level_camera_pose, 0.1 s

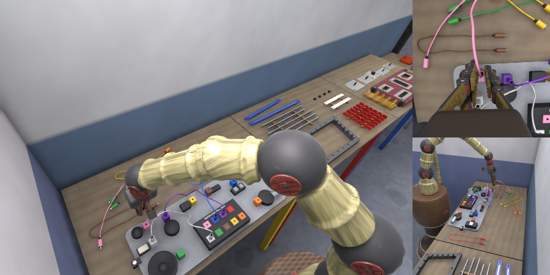R -189 809 440, -15 97 20, 81 0 58, 13. Base. Camera 1755, 4 70 71, 100 -6 0
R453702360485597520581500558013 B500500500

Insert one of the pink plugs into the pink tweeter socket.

R454701355488598516581500558004
